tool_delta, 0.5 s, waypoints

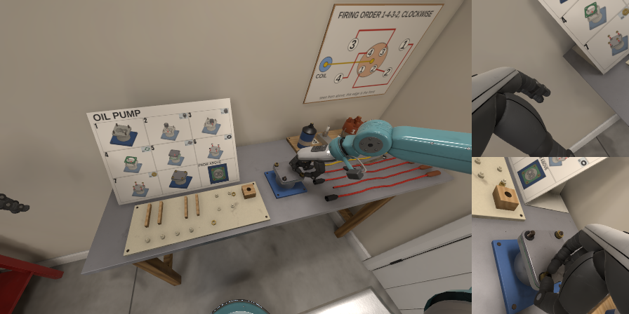R 225 419 343, 0 100 0, -79 1 61, 2, tips 18 34 106, 18 58 108, 6 45 63. L -473 331 117, 0 100 0, 25 0 -97, 96, tips 15 12 123, 21 -106 124, 4 -106 125. Base. Head -14 44. Camera 482, 0 70 71, 100 0 0

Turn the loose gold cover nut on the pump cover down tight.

R500497500499500595498t501510495i502488493m500500500 L500500500 B500500500
